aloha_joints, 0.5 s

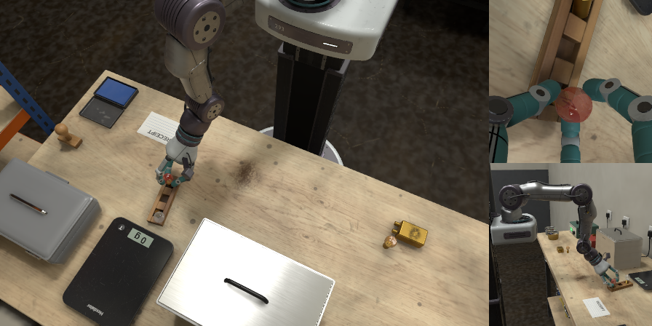R joints 21 82 105 -45 63, 478 -161 41, 58 -23 -78, 1 -96 29, 21, tips 0 -16 123, 15 9 123, -16 9 123. Torso joints 884. Camera 731 205 875, -40 -23 -89, -45 89 -3
[0.369, 1.424, 1.827, -0.787, 1.092, 0.17, 0.000, -0.016, 0.123, 0.015, 0.009, 0.123, -0.016, 0.009, 0.123, 0.884]

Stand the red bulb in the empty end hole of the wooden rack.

[0.369, 1.431, 1.819, -0.787, 1.092, 0.05, 0.000, -0.012, 0.122, 0.014, 0.007, 0.123, -0.013, 0.007, 0.122, 0.884]
